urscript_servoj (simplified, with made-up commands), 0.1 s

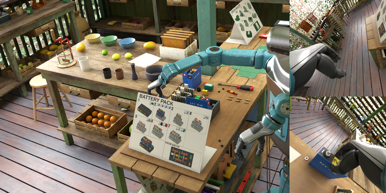R joints 100 34 -93 58 58 -73 69, 694 -356 999, 1 0 -100, 77 -64 1, 30, tips 15 24 124, 20 68 125, 5 69 125. L joints 6 106 29 106 99 -76 24, 449 431 1195, 0 0 -100, -100 -1 0, 43, tips 15 -18 125, 21 -76 126, 5 -76 126. Torso joints 289. Base. Camera 826 1328 2036, -4 -86 -51, -99 12 -12
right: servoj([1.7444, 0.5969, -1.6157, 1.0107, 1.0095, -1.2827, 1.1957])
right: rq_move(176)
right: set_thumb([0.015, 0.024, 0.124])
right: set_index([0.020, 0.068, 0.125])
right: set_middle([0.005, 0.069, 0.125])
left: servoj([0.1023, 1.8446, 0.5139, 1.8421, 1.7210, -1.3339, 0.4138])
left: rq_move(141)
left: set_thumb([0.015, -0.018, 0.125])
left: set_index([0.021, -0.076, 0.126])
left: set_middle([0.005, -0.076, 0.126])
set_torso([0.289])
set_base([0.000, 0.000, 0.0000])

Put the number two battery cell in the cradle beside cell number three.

right: servoj([1.7539, 0.5969, -1.6116, 1.0115, 1.0124, -1.2933, 1.1899])
right: rq_move(216)
right: set_thumb([0.018, 0.056, 0.112])
right: set_index([0.020, 0.045, 0.117])
right: set_middle([0.004, 0.057, 0.121])
left: servoj([0.1037, 1.8429, 0.5137, 1.8426, 1.7202, -1.3352, 0.4134])
set_base([0.000, 0.000, -0.0002])
